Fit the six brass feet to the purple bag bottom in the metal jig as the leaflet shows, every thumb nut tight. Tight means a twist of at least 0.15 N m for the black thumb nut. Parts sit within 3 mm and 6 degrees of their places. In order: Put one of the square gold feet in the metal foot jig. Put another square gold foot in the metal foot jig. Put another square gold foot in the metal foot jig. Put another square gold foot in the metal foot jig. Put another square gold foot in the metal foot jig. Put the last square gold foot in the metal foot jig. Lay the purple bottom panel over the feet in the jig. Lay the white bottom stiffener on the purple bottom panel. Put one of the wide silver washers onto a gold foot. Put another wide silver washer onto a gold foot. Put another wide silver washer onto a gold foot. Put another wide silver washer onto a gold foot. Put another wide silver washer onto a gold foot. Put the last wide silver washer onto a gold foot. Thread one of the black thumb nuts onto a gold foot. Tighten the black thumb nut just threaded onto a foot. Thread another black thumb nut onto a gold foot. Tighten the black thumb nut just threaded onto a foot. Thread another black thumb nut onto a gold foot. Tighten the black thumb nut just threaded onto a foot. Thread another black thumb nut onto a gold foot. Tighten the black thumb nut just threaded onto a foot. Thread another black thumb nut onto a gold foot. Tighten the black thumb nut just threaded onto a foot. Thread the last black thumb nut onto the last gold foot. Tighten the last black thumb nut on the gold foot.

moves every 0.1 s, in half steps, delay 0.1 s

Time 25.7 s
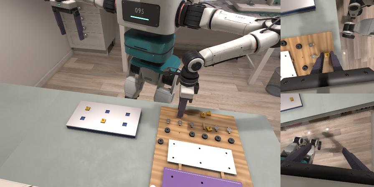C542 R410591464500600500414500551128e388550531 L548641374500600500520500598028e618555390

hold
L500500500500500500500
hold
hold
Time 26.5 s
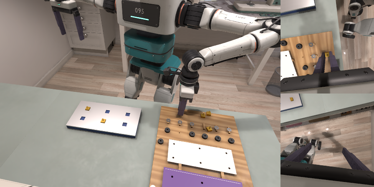C542 R410591464500600500414500551128e388550531 L548640374500600500520500598017e618555390

L474450501
L445444501
L419460499
L399482499500498500500
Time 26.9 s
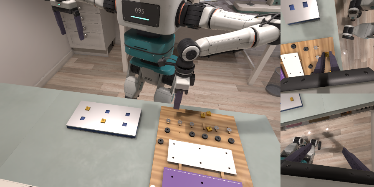C542 R410591465500600500414500551128e388550531 L536629374500600499520500598017e610549383

L391496500
L391500500
L391500500
L391500500500498502500
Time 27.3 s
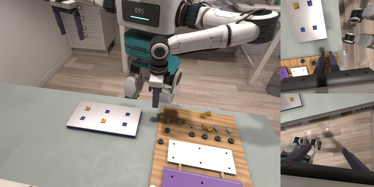C542 R410591464500600500414500551128e388550531 L515628374501600500519500598017e591545374

L391500498
L391500498e398494491
L391500498e399496499
L393502498e400506505
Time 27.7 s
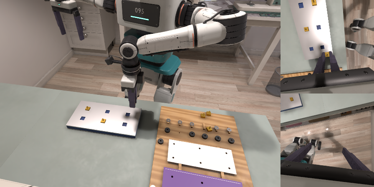C542 R410591464500600500414500551128e388550531 L488628374501600500518500598017e560544370

L393506498e404512511
L400512497500498502500e405516518
L426526496
L454536496
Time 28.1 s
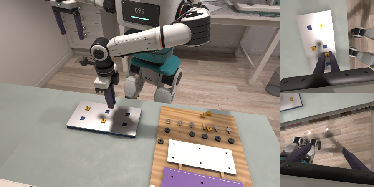C542 R410591465500600500414500551128e388550531 L468630374501600501517499599017e543546373

L480536495
L496528497
L500514498
hold
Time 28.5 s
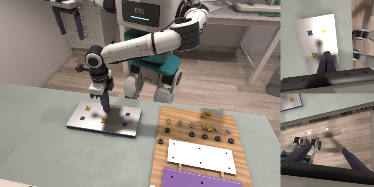C542 R410591464500600500414500551128e388550531 L464637374500600500517500599003e537551374

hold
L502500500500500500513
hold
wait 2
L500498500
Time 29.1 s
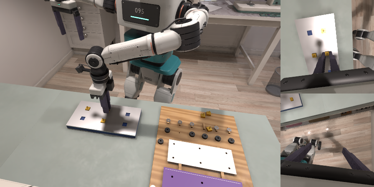C542 R410591465500600500414500551128e388550531 L464637374500600500517500599016e537551374

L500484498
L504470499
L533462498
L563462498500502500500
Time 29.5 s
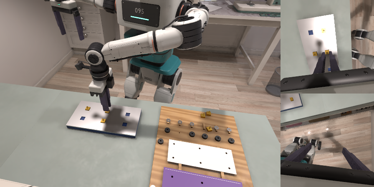C542 R410591465500600500414500551128e388550531 L467632374500600500517500599016e541548373

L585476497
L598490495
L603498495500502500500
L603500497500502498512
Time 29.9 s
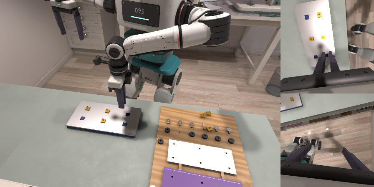C542 R410591464500600500414500551128e388550531 L488628373499600499519501598016e562545370

L603500495e598494505
L603500495502502498500e597494513
L603502495
L603502495500502498500
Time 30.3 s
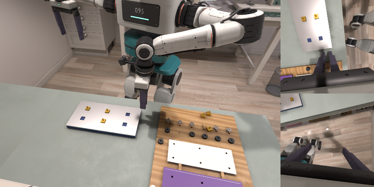C542 R410591465500600500414500551128e388550531 L511628372499600500520500598028e585544373

L603500495
L603500497
L603500497502502498500
L603500495
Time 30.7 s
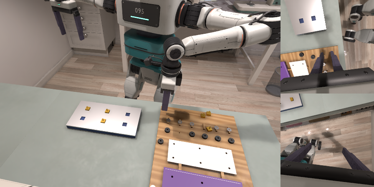C542 R410591465500600500414500551128e388550531 L534628371499600500521500598028e608549382

L601500495500502498500
L601500495
L601502495
L600504495500502498500
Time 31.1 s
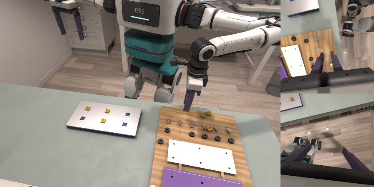C542 R410591464500600500414500551128e388550531 L554628370499600500522500598028e623555394

L585510495
L567518497
L539524497
L516524498
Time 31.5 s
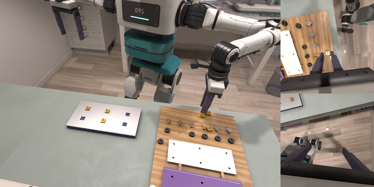C542 R410591465500600500414500551128e388550531 L571632369499600500523500597028e634563411

L504514501
hold
hold
L500510500500498500500
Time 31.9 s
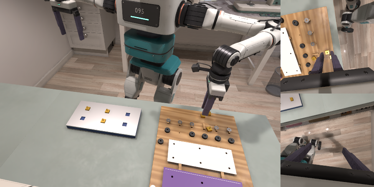C542 R410591465500600500414500551128e388550531 L572634369500600500523500597028e634563411

L500520498500494500500
L500526498
L500528500500498500500
L500522500
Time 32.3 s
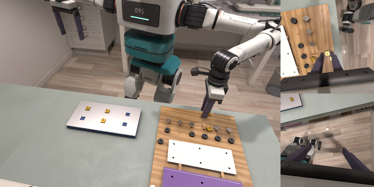C542 R410591464500600500414500551128e388550531 L572639369500600500520500598028e634563411

L500514500
hold
hold
L500500500500500500472
hold
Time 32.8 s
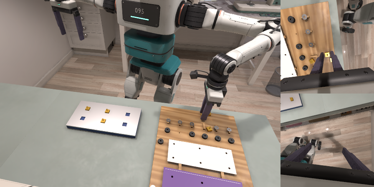C542 R410591464500600500414500551128e388550531 L572641369500600500520500598028e634563410

hold
hold
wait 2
L500496500
L500484500e501508506
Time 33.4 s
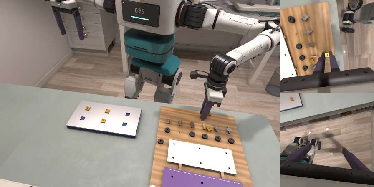C542 R410591464500600500414500551128e388550531 L572641369500600500520500598017e634563410

L496468499
L478452497
R500500500 L456444494
L431458489500498500500
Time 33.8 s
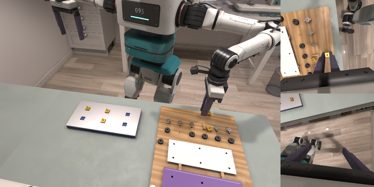C542 R410591465500600500414500551128e388550531 L570634369500600500520500598017e633563409

L411480486
L401494485
L399498485e423458423
L399500485e414458430
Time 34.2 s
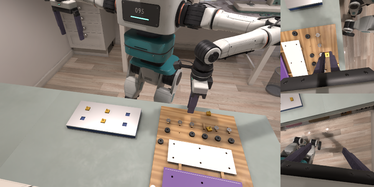C542 R410591464500600500414500551128e388550531 L549628366501600500519500598017e617552388

L399500483
L399500483500498502500
L399500485
L399500485
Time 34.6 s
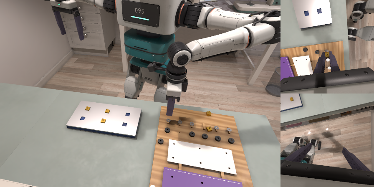C542 R410591464500600500414500551128e388550531 L526628362501600501518499598017e595546376

L399500483
L399500483
L401500485e405496483
L403506485498498502500e405500489
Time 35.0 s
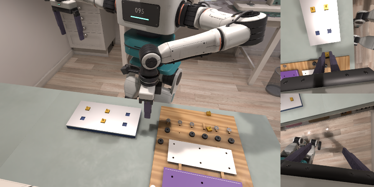C542 R410591464500600500414500551128e388550531 L504628359501600501518499598017e573545370

L409514486e408506496
L433526489
L461536491
L483534494
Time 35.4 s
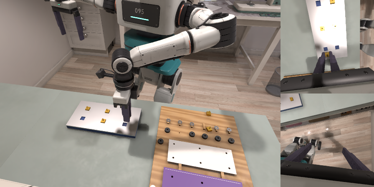C542 R410591465500600500414500551128e388551531 L486633357501600500517500599017e557548370

L496526497
L500512500
hold
L502500500
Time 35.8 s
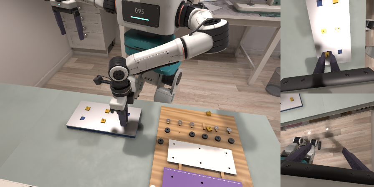C542 R410591464500600500414500551128e388551531 L485637356500600500517500599017e556550370

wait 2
L500502500
L500506500
L500508500
L500508500
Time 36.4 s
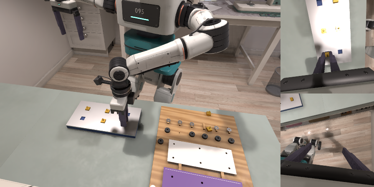C542 R410591464500600500414500551128e388551531 L485638356500600500517500599017e556550370

L500506500
L500506500
L500504500
hold
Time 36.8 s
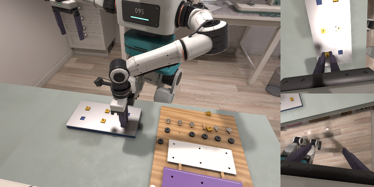C542 R410591465500600500414500551128e388551531 L485639356500600500517500599017e556551370

hold
L500502500500500500511
hold
hold
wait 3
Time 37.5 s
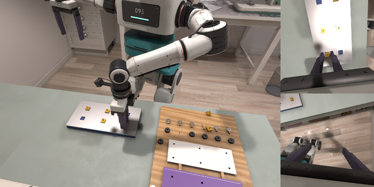C542 R410591464500600500414500551128e388551531 L485640356500600500517500599028e556551370

L500490500
L500476500
L514460502
L539450507
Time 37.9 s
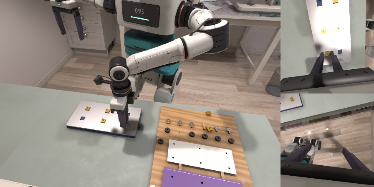C542 R410591464500600500414500551128e388551531 L485636356500600500517500599028e557550370

L565456511500502500500
L587474515
L599490517
L603498518502502498500
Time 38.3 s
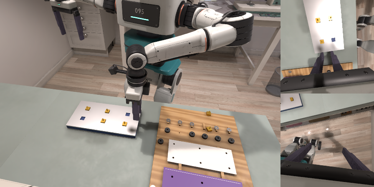C542 R410591464500600500414500551128e388551531 L504628359499600499518501598028e577545371

L603502518e600498525
L602502520502502498500
L602500520500502498500
L603500518500502498500
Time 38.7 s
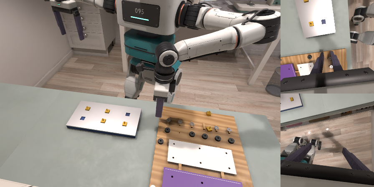C542 R410591465500600500414500551128e388551531 L527628363499600499520501598028e600547378

L603500518
L603500518502502498500
L603502518
L603502518500502498500
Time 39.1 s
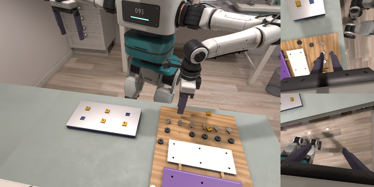C542 R410591464500600500414500551128e388551531 L550628367499600500521500598028e621554392

L603500518
L603500516500502498500
L595506515
L581516515
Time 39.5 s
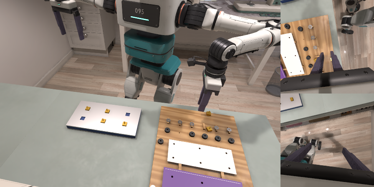C542 R410591465500600500414500551128e388551531 L572629371499600499522501597028e635565413

L555522509
L528524504
L510520499500502498500e501506506
Le498508500
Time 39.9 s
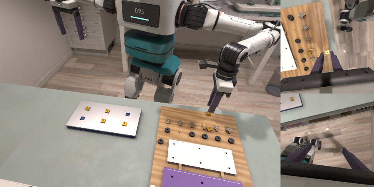C542 R410591464500600500414500551128e388550531 L579634372500600500523500597028e638569420

hold
hold
hold
L500510500500496500500
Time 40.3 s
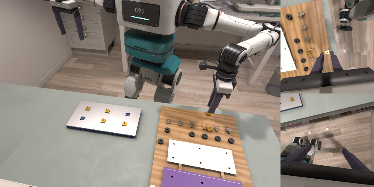C542 R410591464500600500414500551128e388550531 L580634372500600500523500597028e638569420

L500520500500494500500
L500526500
L500528500
L500522500
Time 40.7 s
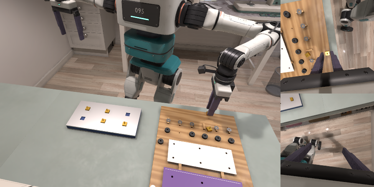C542 R410591464500600500414500551128e388550531 L580638372500600500521500598028e638569420

L500514500
hold
L500502500
L500500500500500500472
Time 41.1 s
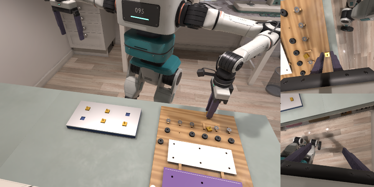C542 R410591464500600500414500551128e388550531 L579641372500600500521500598028e638568420

hold
hold
hold
hold
hold
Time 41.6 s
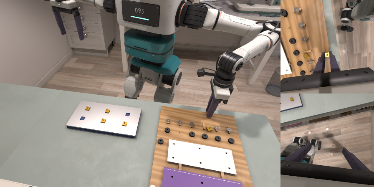C542 R410591464500600500414500551128e388550531 L579641372500600500521500598017e638568420

L500498500
L500484500
L496466499
L476450499
L450444499
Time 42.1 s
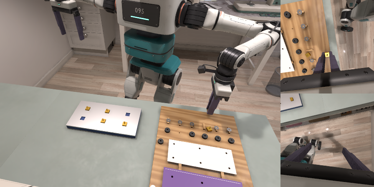C542 R410590465500600500414500551128e388550531 L577634372500600500521501598017e637567418

L424460498500498500500
L405480498
L397494499
L393500498
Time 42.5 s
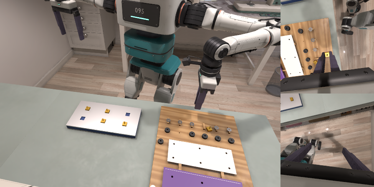C542 R410591464500600500414500551128e388550531 L558628372501600499520500598017e627558400

L394500496e416450414
L394500496500498502500e411448424
L396500494
L396500496500498502500
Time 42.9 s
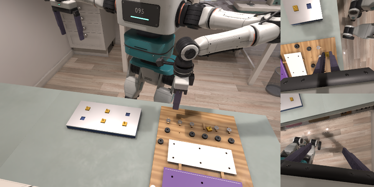C542 R410591465500600500414500551128e388550531 L534628371501600500519500598017e607547382

L394500496
L394500494
L394500494
L394502496500498502500e396492476
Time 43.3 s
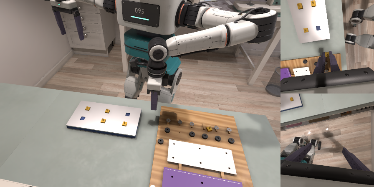C542 R410591464500600500414500551128e388550531 L514628371501600500518500598017e589544374

L396506496e397494484
L402512495e406502492
L428526497
L456536496
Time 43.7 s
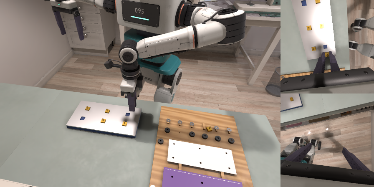C542 R410591465500600500414500551128e388550531 L491631370501600500517500598017e566543370

L480534497
L494524497
L500512498
L502504500
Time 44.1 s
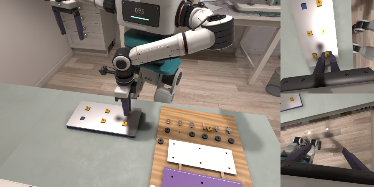C542 R410591464500600500414500551128e388550531 L487637370500600500517500598017e559547370

hold
hold
L500502500500498500500
L500506500
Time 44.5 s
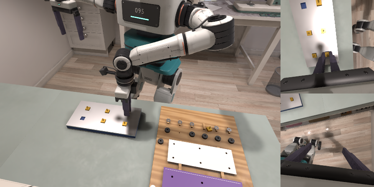C542 R410591464500600500414500551128e388550531 L488637370500600500517500599017e559548370

L500508500
L500508500
L500508500
L500506500
